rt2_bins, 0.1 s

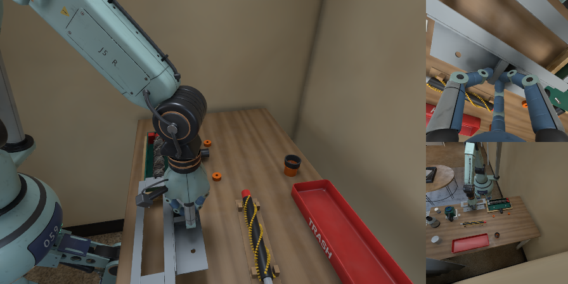R 414 -75 81, -1 0 -100, -15 99 1, 7, tips 0 -15 145, 5 9 142, -5 8 141. Base. Camera 455 -423 517, 3 82 -57, 100 -4 -1

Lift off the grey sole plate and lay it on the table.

0 128 123 118 128 128 128 204 128 128 128 128 128 128 128 128 128 128 128 128
